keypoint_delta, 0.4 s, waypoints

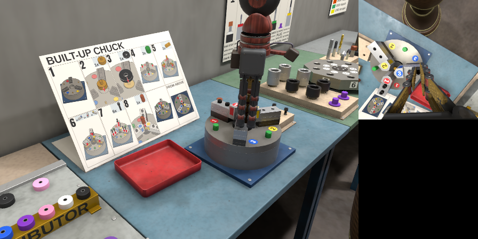R 167 351 670, 1 100 0, -25 0 -97, 11. Camera 507, 0 47 88, 100 -1 0

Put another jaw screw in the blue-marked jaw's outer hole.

R494502496515500481483500518
